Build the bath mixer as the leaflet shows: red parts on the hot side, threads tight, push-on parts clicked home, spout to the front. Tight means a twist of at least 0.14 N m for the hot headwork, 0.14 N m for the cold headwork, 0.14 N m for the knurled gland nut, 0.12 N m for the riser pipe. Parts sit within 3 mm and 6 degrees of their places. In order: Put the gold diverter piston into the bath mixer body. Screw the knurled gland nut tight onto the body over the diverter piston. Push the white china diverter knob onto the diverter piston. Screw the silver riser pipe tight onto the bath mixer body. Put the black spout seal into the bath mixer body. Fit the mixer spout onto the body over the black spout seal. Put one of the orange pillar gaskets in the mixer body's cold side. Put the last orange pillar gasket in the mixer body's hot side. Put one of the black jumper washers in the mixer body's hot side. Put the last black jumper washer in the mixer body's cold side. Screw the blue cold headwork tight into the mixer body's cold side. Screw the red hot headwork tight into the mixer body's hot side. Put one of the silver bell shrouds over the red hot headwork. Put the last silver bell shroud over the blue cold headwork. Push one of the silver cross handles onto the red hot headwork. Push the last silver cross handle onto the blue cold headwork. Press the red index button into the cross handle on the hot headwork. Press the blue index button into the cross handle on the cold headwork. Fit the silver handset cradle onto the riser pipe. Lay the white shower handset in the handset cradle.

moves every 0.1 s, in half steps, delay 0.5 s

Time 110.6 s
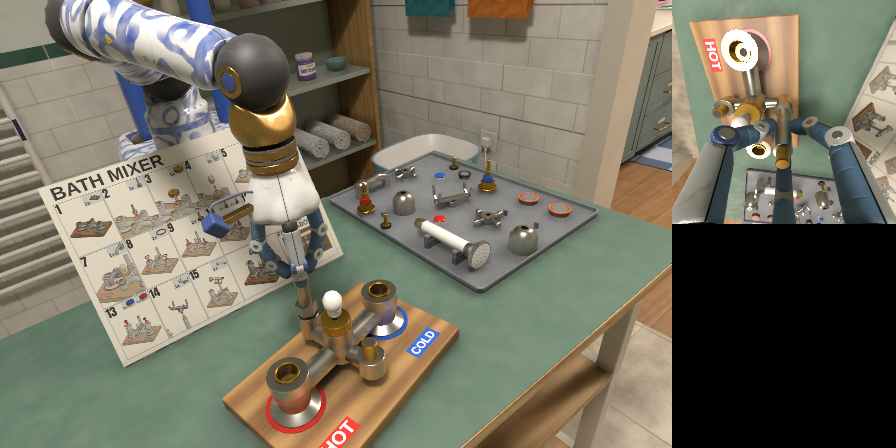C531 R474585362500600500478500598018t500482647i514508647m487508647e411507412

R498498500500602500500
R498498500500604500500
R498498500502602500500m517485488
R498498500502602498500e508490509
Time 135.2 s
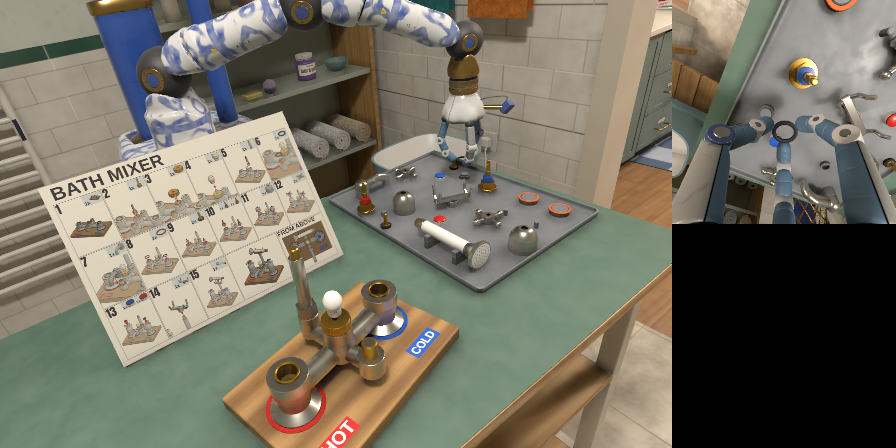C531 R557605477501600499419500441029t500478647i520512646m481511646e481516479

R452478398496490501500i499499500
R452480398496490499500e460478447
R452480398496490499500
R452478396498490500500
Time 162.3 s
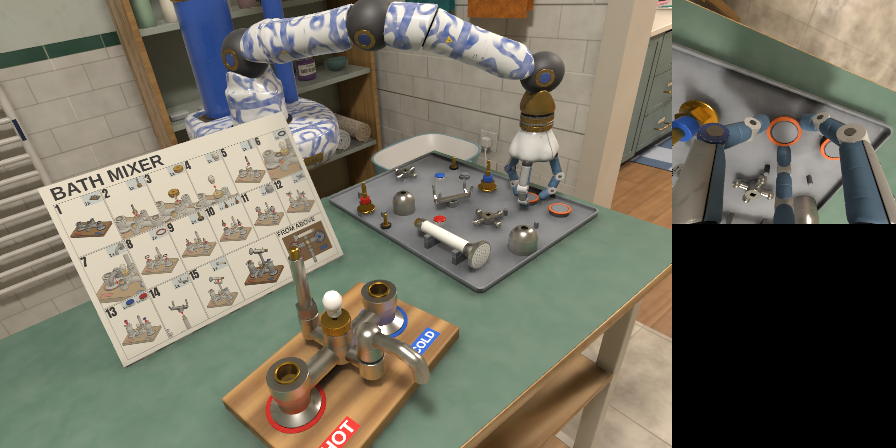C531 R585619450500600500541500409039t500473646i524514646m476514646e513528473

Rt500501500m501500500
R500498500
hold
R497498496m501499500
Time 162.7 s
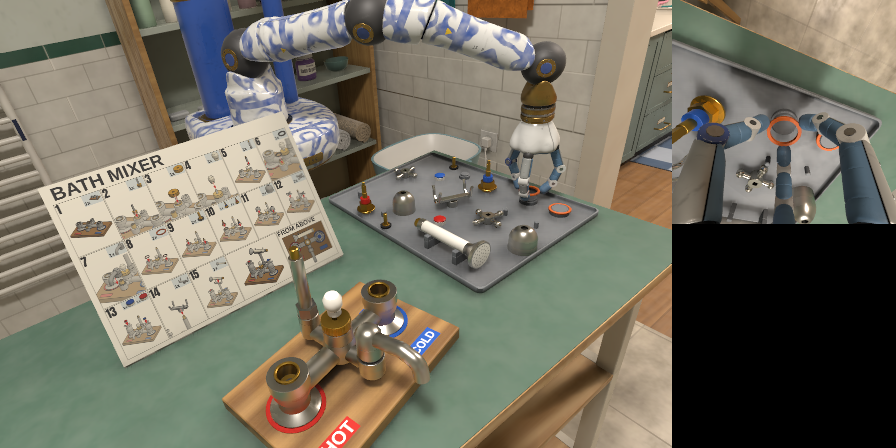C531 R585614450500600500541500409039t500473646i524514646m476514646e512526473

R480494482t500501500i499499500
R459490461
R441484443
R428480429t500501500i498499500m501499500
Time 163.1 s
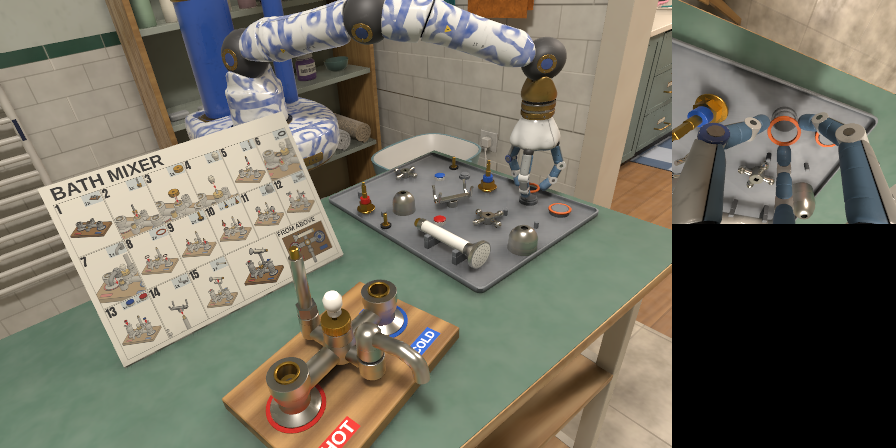C531 R585613450500600500541500409039t500473646i524513647m476514646e511525472

R421478425
R419476423m502499500
R419476423
R421478423m501500500
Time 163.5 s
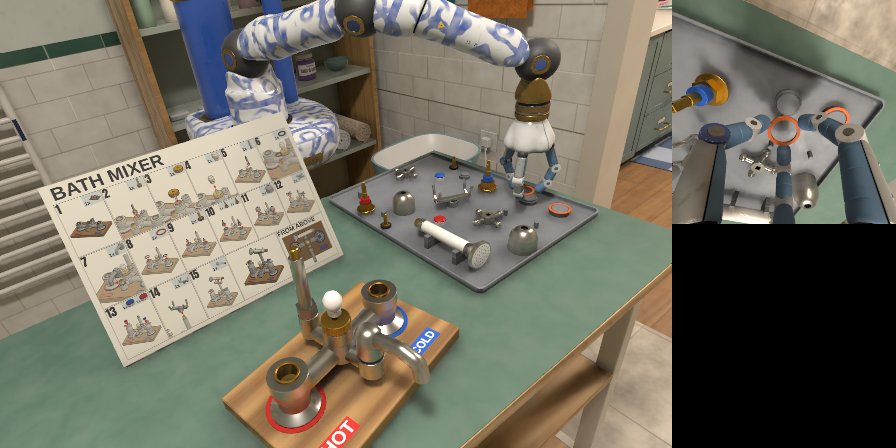C531 R579612445500600500541500409038t500473647i523513647m477513647e508521469

R421480425e444482465
R421480423e442486467
R418478421e444488469
R419478423e447492472
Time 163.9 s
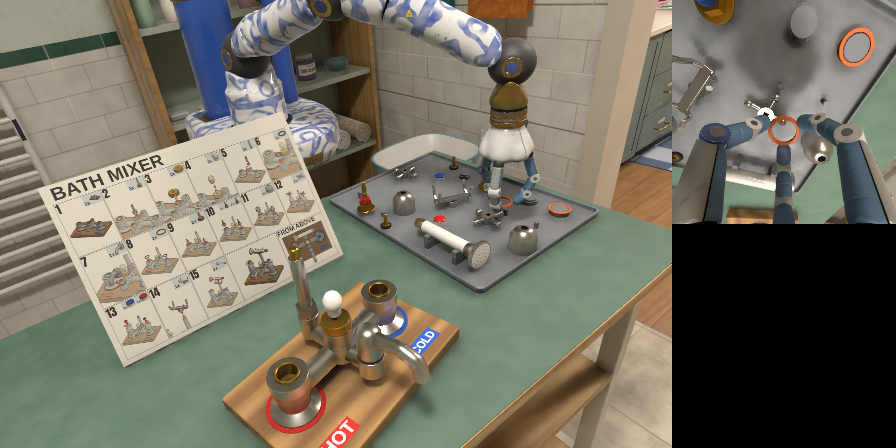C531 R562607428500600500541500409036t500474647i523513647m477513647e496511459

R419478423
R421478423
R421478423
R421480425
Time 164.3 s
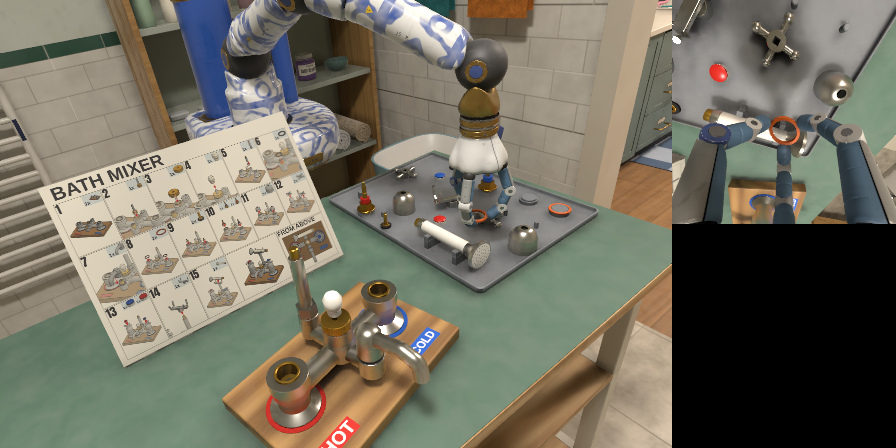C531 R545603412500600500541500409036t500474647i522512647m478513647e484506452

R418480421
R418480421
R421484425
R426492430
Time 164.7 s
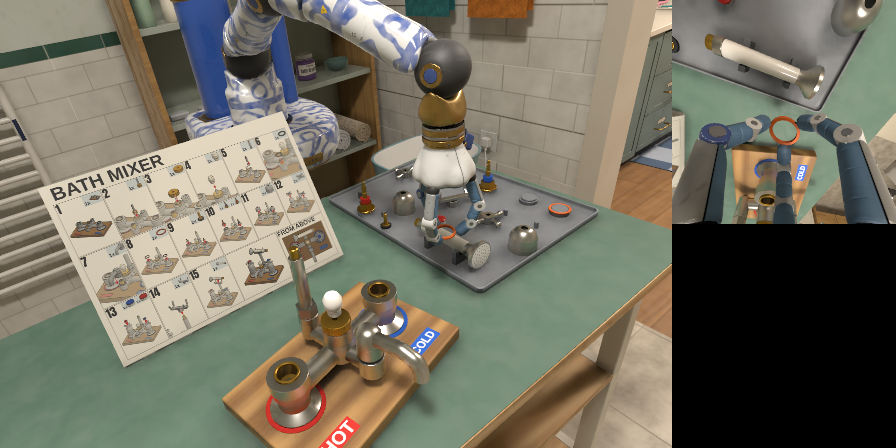C531 R527598395500600500541500409036t500474647i522512647m478513647e472505446

R447510450
R472524473
R490520490
hold
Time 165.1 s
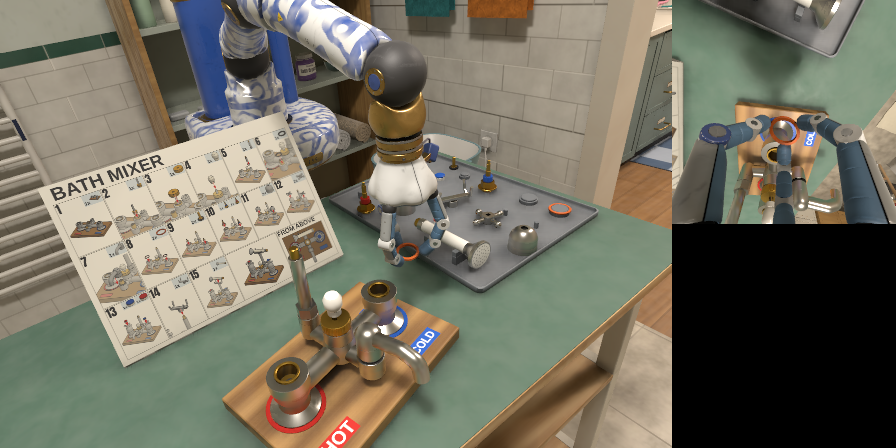C531 R509593378500600501542500409036t500474647i522512647m478513647e464508442

hold
R502498500498500500500
hold
R500500500
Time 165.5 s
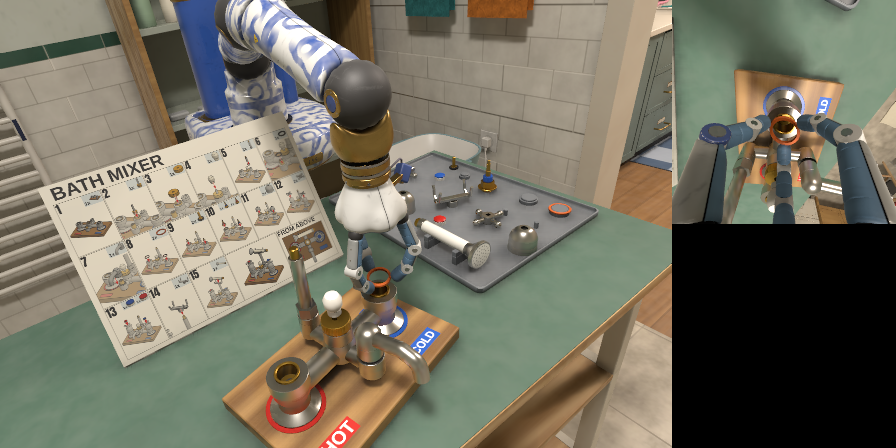C531 R500596369500600501541501409036t500474647i522512647m478513647e461515438

hold
R498506500
R498510500498500502500
R498512500
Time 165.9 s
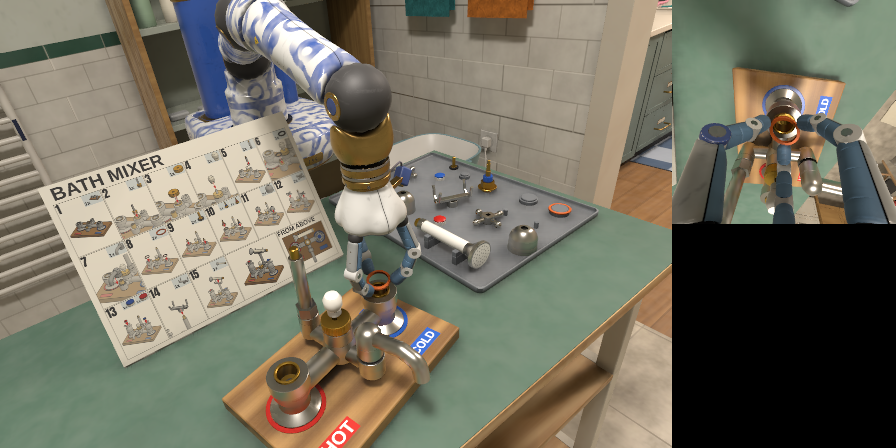C531 R500596369500600500541500409036t500474647i522512647m478513647e461516438

R500512500
R498510500
R500506500
R500504500
Ri500501500
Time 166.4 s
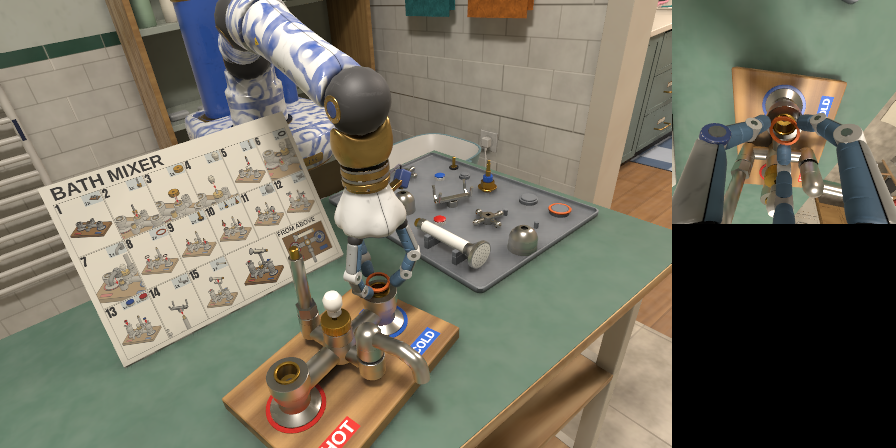C531 R499598369499600499541500409036t500474647i522512647m478513647e461516438

R498502500t500499500i502501500m499500500
Rt500497500i503502500m497501500
Rt500496500i504503500m496502500
hold
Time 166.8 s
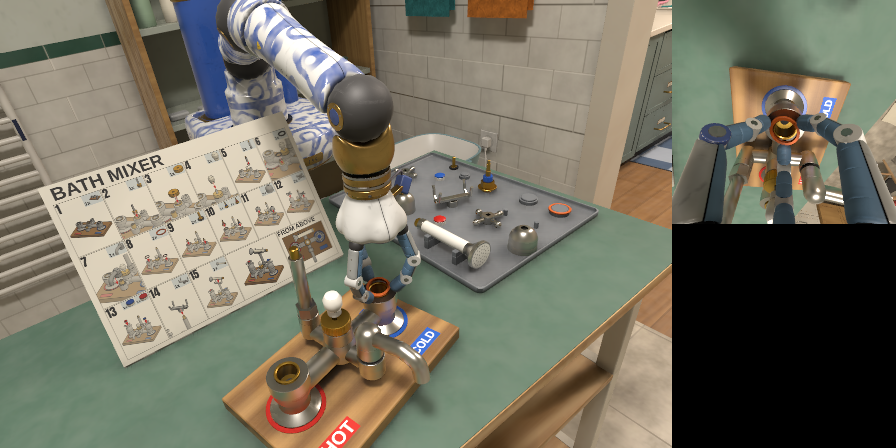C531 R499600369499600499541500409036t500474647i522512647m478513647e461516438

Ri504503501
Ri504503501
Ri504503502
Ri503502501
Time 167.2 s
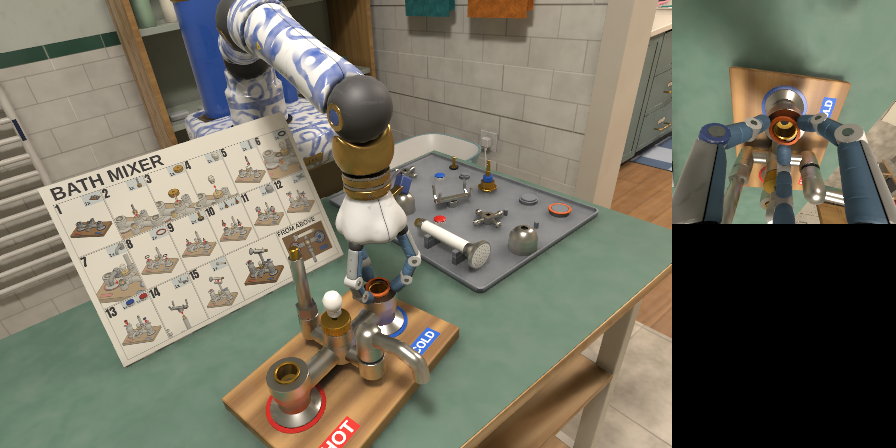C531 R499600369499600499541500409037t500473647i523513646m477513647e461516438

Ri500499500
hold
hold
R500492508t500494500i504502500m495503500e488490500
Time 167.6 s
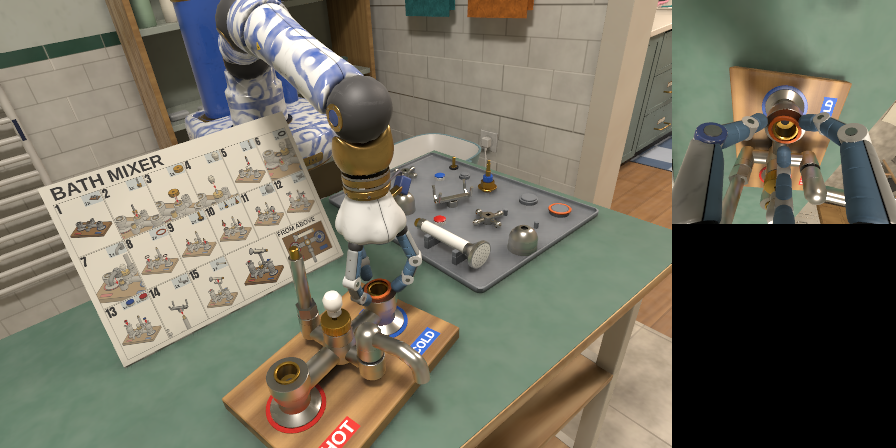C531 R499600369499600499541500409043t500470647i525514646m474515647e461516438

R497484517502500500500t500491500i507504500m492505500
R493486526502500498500
R492496530i504503500
R493508526
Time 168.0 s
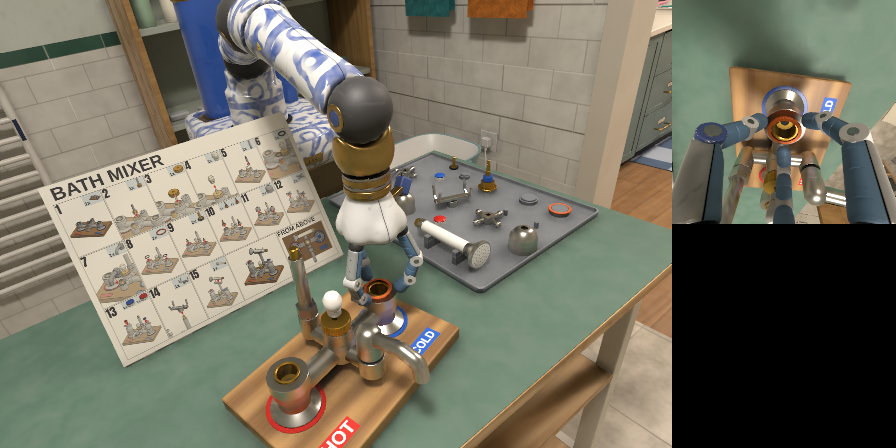C531 R499600369499600499541500409045t500470647i527515647m474515647e461517438

R497514515502500500500
R502510508
R505502503
R506498501
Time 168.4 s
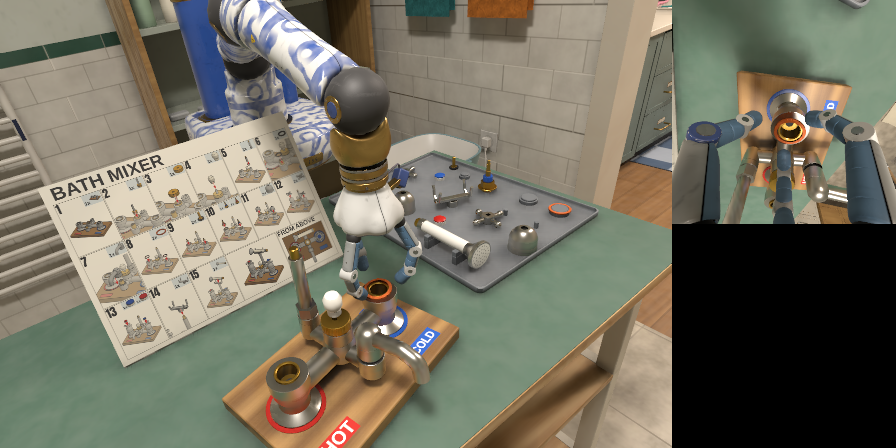C531 R498598372500600499541500409059t500462647i532518647m468519647e458512438

R506500501
hold
R502500502m503500500
Rm504500499
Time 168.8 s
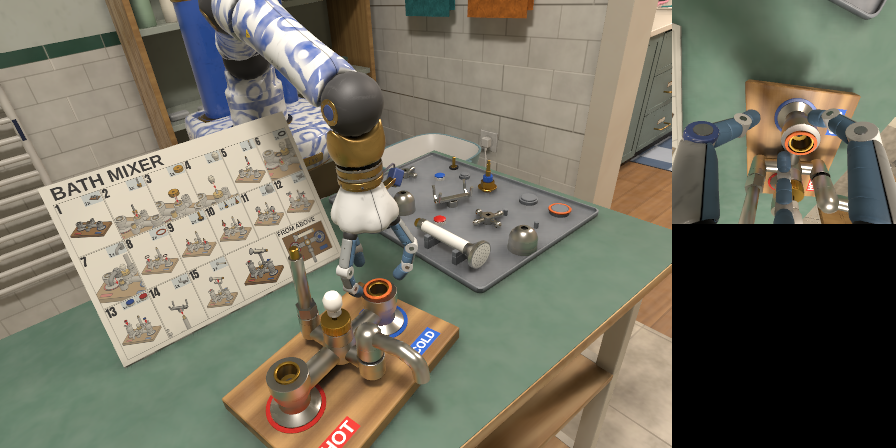C531 R498600376500600500542500409062t500461647i534519647m466520647e456509439

hold
Rm505500499
R499500494
R498500488m506499499
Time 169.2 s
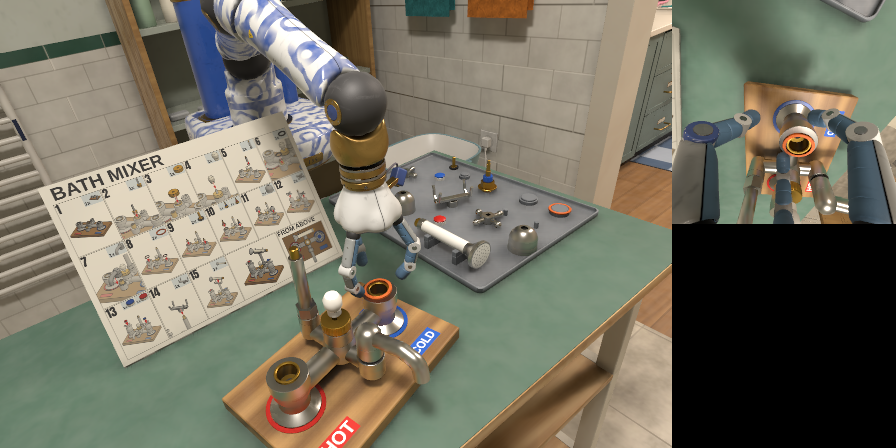C531 R499600376500600500541500409064t500461647i534520647m463520647e456509439

R500500492
R504500497
R504500501
R507500503
Rm504500500
hold
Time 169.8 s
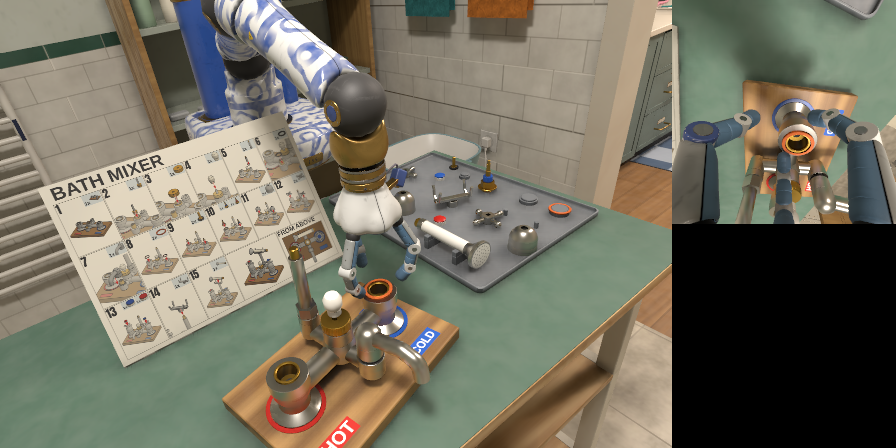C531 R499600375500600500541500409062t500461647i534520647m466520646e457510439

hold
R521488512m506500499
R542474526m507500499
R564460542m508500499
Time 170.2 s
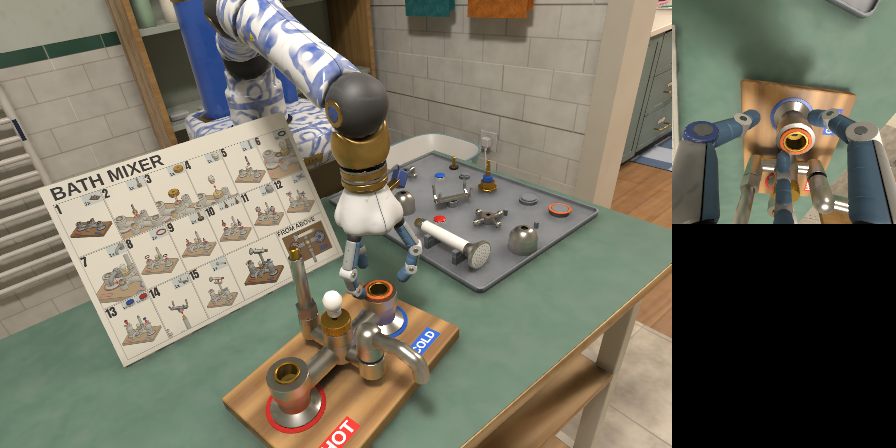C531 R499600375500600500541500409063t500461647i534520647m465519646e457511439

R569456547m502500500
R557474539m497500500
R538498527
R519504510
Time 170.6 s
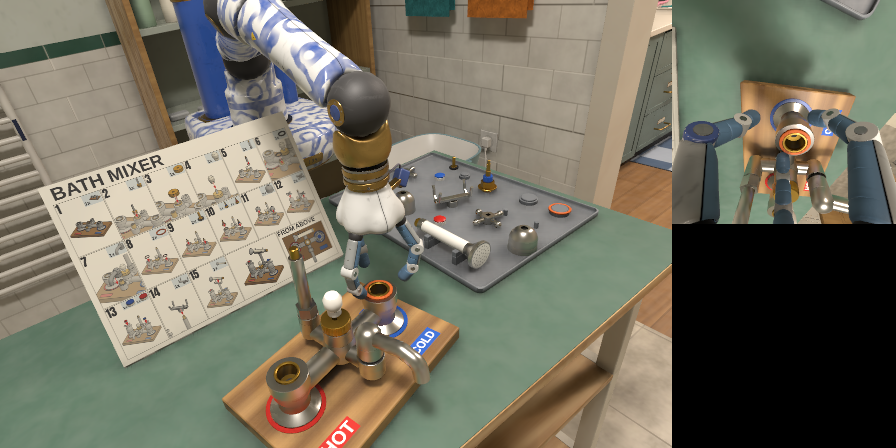C531 R500599375500600500541500409064t500461647i534520647m463520647e458510439

R505502503
hold
hold
hold
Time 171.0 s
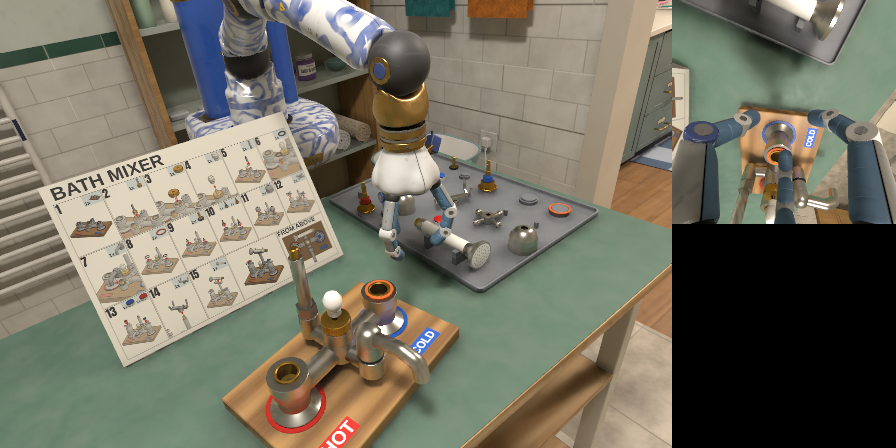C531 R514592384500600500542500409061t500461647i534520647m469520646e464505443

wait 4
B500503500
B500512500
B501524500
B501535501
B501542501
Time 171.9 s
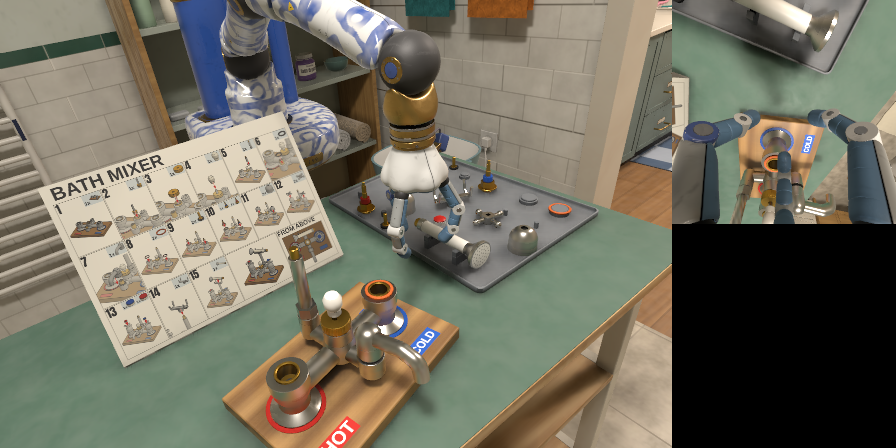C531 R516593386500600500542500409062t500461647i534520647m466520646e466505444

R500500500 B501545500
B501545500
B501540501
B501531501
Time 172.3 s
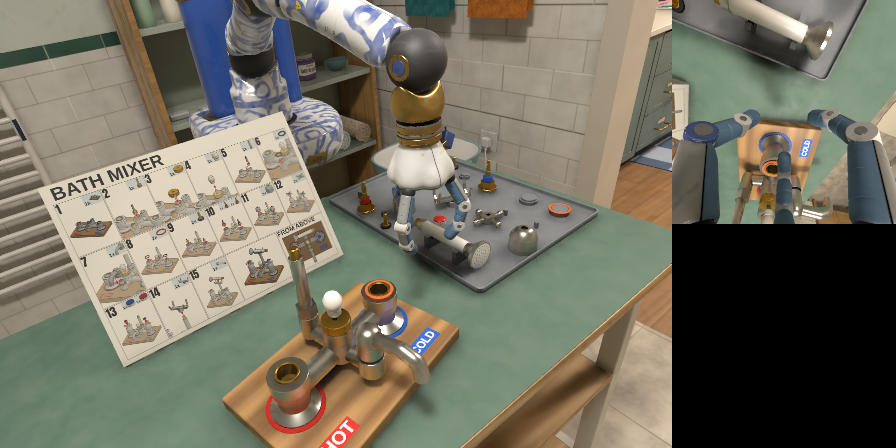C531 R521593388500600500542500409062t500461647i534520647m466520646e470505447

B501521500
hold
hold
hold
